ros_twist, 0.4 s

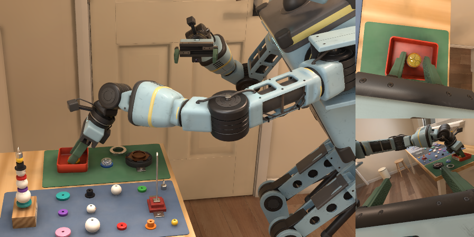R 416 -90 184, 12 99 -7, 99 -12 -6, 110. L 763 259 25, 55 1 -83, 0 -100 -1, 37. Camera 562 1608 758, -5 -91 -42, -100 4 3

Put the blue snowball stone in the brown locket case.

right_twist: {linear: {x: 0.000, y: 0.000, z: 0.000}, angular: {x: 0.00, y: 0.00, z: 0.00}}
right_gripper: {position: 0.110}
left_twist: {linear: {x: -0.030, y: 0.000, z: 0.074}, angular: {x: 0.01, y: 0.03, z: 0.02}}
left_gripper: {position: 0.037}
